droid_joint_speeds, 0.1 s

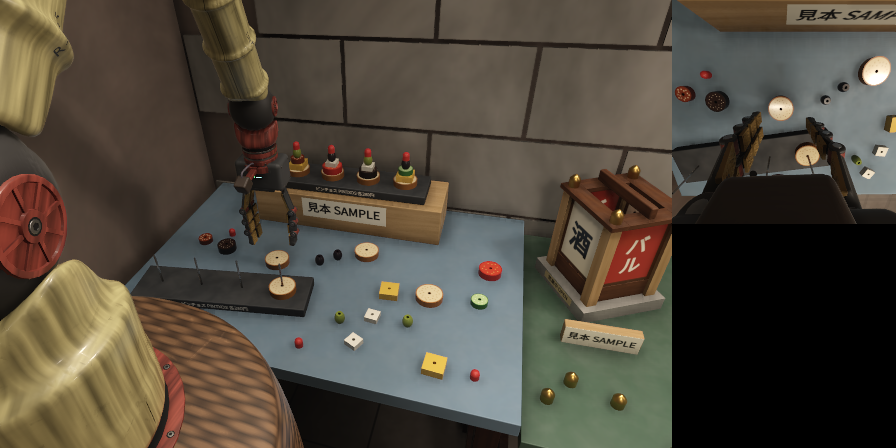R joints -15 45 32 76 -1 27 10, 626 164 86, 0 -1 -100, 10 -99 1, 71. Torso joints 416. Base. Camera -76 -282 685, 75 32 -58, 36 -93 -5

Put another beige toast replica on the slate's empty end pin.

[-0.01, 0.24, -0.02, -0.20, 0.00, -0.03, 0.01, 0.46, 0.000, 0.000, 0.000, 0.00]
